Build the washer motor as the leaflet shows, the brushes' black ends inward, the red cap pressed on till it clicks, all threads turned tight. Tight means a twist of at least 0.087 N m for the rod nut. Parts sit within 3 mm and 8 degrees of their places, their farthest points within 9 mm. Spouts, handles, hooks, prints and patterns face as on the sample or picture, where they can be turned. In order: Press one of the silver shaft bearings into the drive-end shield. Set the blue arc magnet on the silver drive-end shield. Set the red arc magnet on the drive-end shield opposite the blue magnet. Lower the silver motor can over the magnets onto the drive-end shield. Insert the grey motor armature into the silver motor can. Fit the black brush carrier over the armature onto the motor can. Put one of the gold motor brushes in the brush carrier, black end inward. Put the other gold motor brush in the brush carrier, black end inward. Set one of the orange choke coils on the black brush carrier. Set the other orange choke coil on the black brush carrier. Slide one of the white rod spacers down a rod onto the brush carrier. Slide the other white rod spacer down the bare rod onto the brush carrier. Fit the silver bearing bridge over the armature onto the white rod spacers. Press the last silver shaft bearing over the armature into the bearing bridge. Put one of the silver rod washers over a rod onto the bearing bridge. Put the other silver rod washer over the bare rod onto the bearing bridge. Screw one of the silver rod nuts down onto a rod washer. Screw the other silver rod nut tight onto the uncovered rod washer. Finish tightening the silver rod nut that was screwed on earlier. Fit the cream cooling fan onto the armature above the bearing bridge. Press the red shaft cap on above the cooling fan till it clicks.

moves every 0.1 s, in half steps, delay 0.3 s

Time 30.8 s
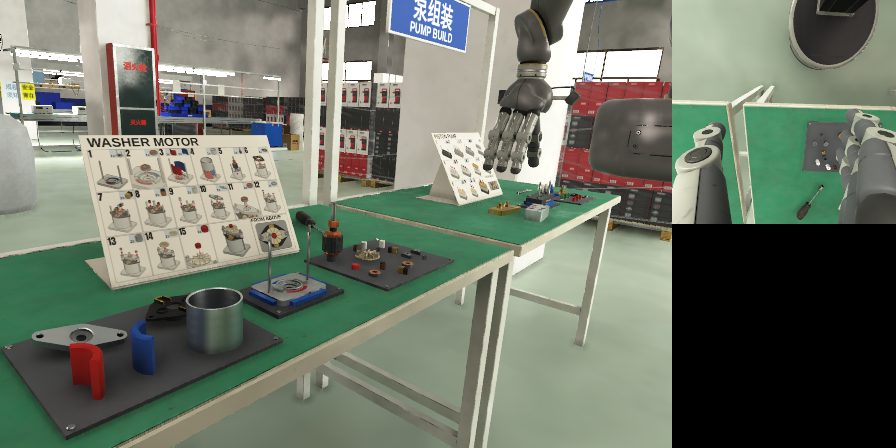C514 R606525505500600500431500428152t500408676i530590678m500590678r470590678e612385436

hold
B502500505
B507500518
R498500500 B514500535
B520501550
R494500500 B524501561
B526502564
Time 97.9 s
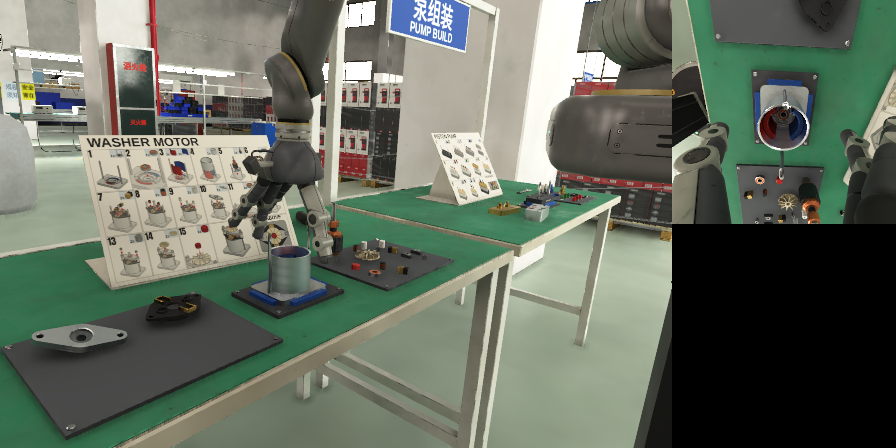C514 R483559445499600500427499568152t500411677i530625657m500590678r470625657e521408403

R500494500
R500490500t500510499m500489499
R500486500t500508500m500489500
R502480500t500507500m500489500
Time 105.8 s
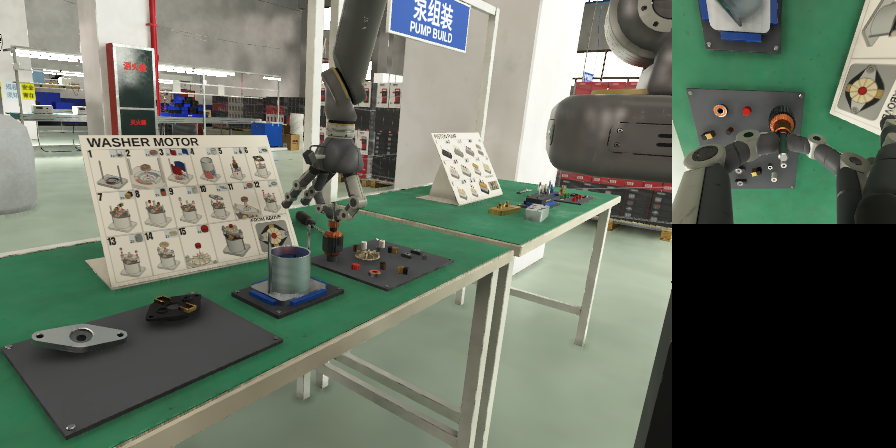C514 R503559492497600502427496568005t500483657i530621660m500511659r470621660e529412435

Ri500492505r500492505
Ri500492505m500483490r500492505
Ri500492505r500492505
Ri500492505r500492505
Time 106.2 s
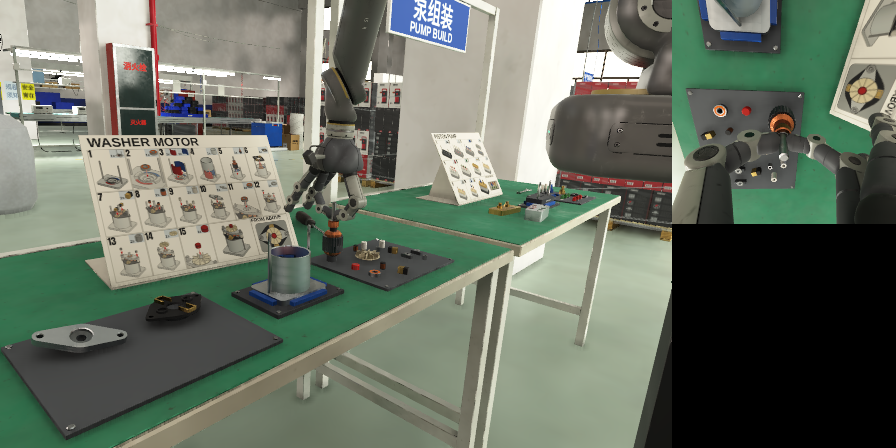C514 R503559492497600502427496568004t500484657i530612667m500511659r470612667e529412435

Ri500492505r500492504
R500498500
R500490500
R500480500r500496501
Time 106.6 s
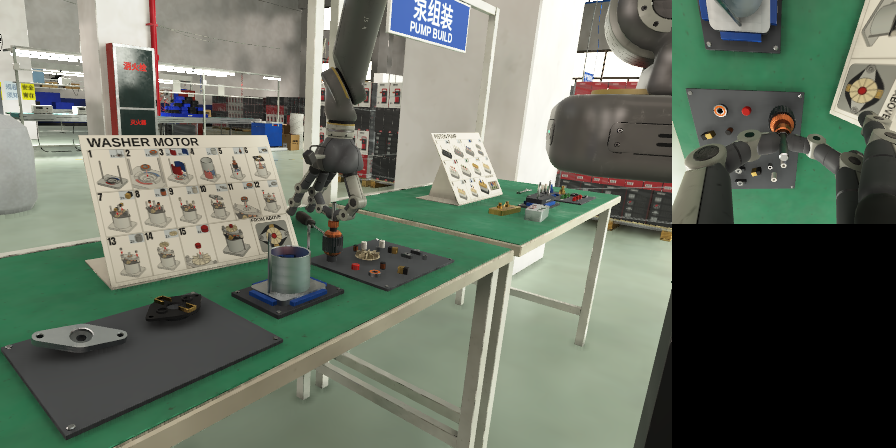C514 R503559492497600502427496568004t500484657i530602673m500511659r470602673e529412435

R502462500
R500444498e512470471
R498420494e518460459
R495404490
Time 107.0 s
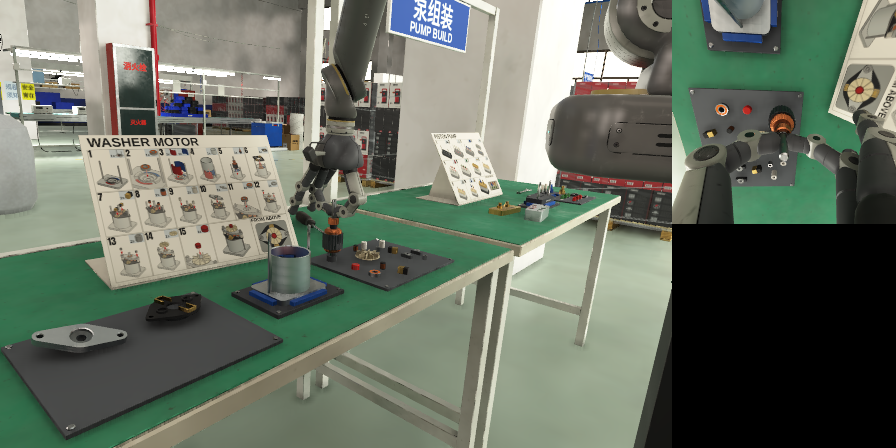C514 R503557492497600502427496568004t500484657i530598676m500511660r470596676e529411434

R493398480
R488400469
R479410451
R472422435
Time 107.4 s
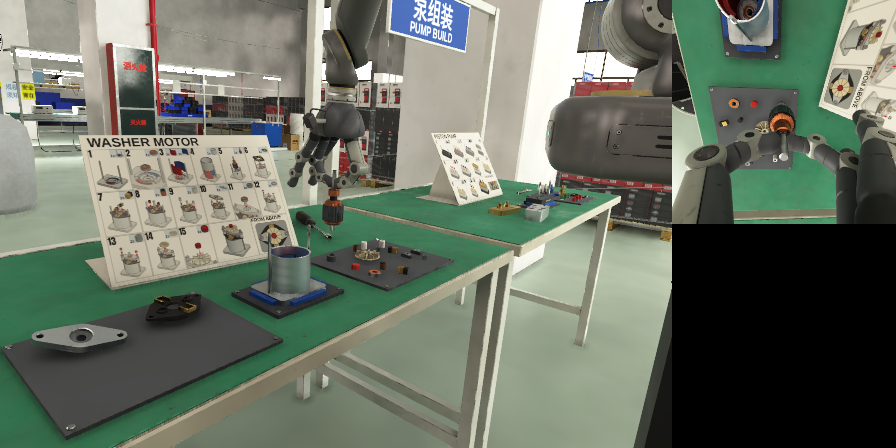C514 R502539491496600503427496568004t500484657i530598676m500511660r470594676e534402426

R465446420
R461466410
R458486404
R458498402
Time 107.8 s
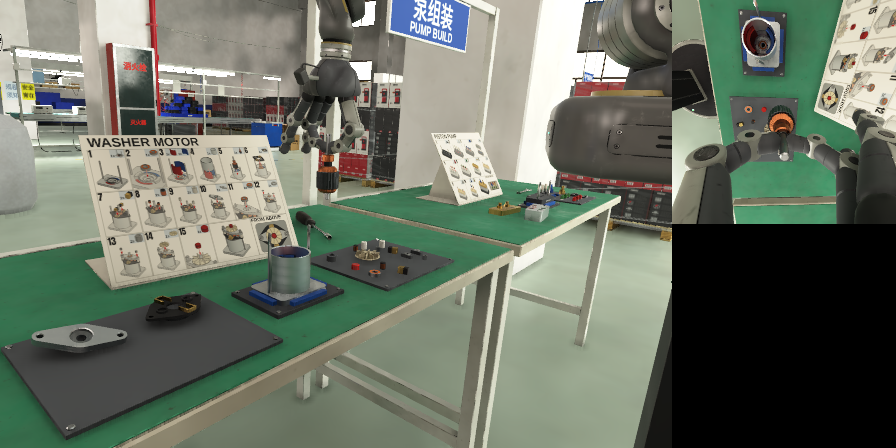C514 R497521479496600503427495568004t500484657i530598676m500511660r470594676e542392414

R458510404e491500450
R463524410
R472552431
R484576461
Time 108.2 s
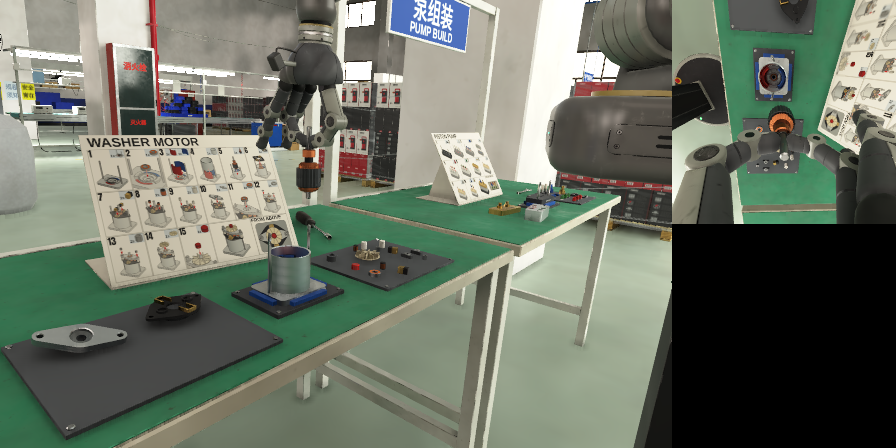C514 R488519458497600503427496568004t500484657i530598676m500511660r470594676e544388402

R493586486
R500584498
R502568500
R502550502
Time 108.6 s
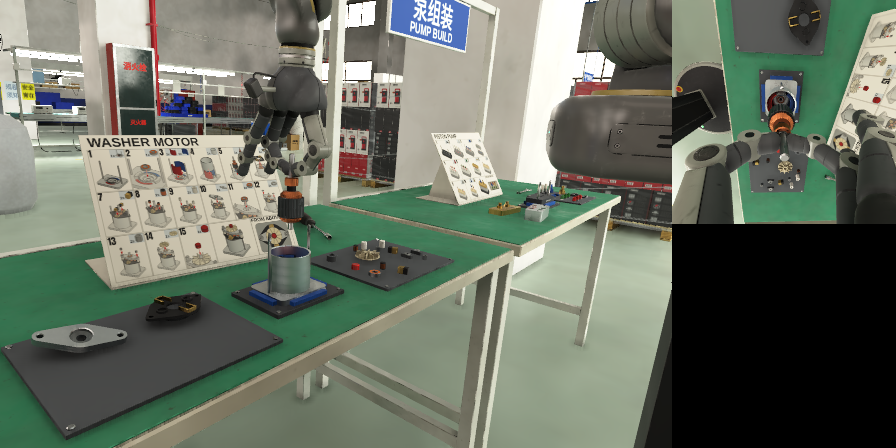C514 R483532445497600503427496568004t500484657i530598676m500511660r470594676e538392396

R500532502
R502518500
R502506500
hold
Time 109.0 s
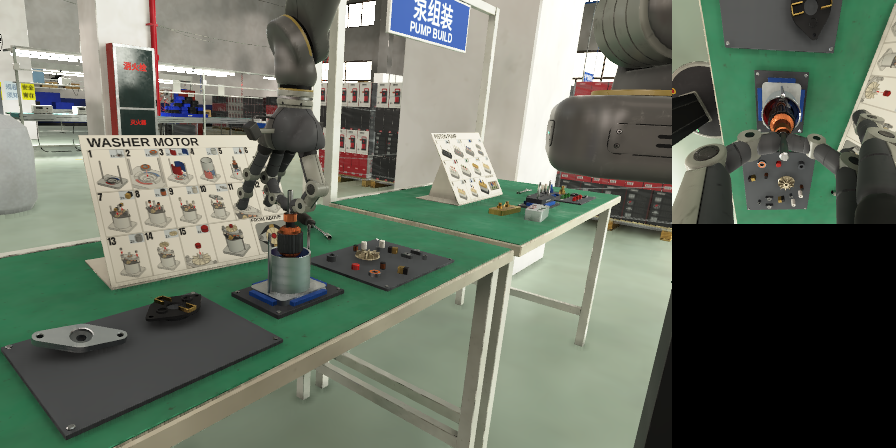C514 R483546445497600502427497568004t500484657i530598676m500511660r470594676e529400400

hold
hold
R500498500
R500504502502498500500
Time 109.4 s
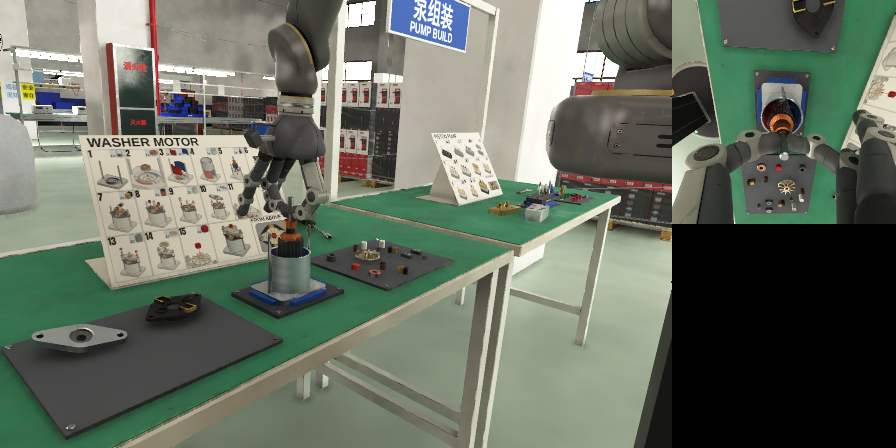C514 R483548445497600502427496568004t500484657i530598676m500511660r470594676e528401401

R500508502
R500508500
R500508500
R500508500
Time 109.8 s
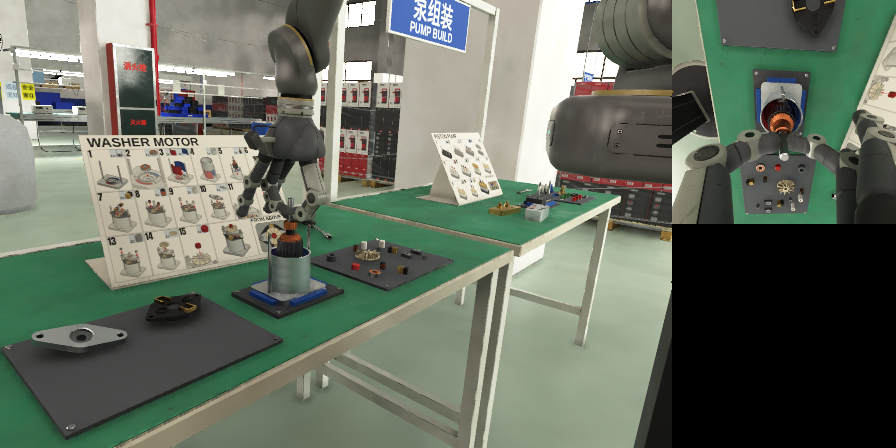C514 R483549445497600503426496568004t500484657i530598676m500511660r470594676e527401401

R500508500
R502508500
R502508500
R500508500
